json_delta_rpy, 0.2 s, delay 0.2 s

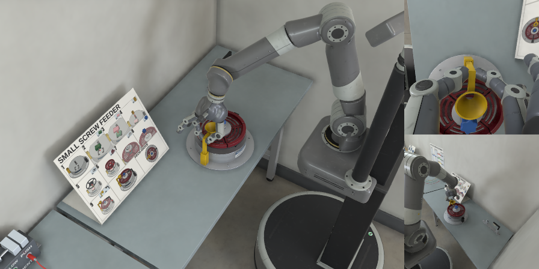R 486 271 156, 8 24 -97, 100 1 8, 5, tips 0 -15 175, 30 94 176, 0 13 177, -30 94 176. Base. Camera -129 1231 1415, 37 -57 -74, -84 -55 0

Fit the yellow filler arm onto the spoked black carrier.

{"arm": {"position": {"x": 0.0, "y": 0.1, "z": -6.9}, "grip": 0.00}}
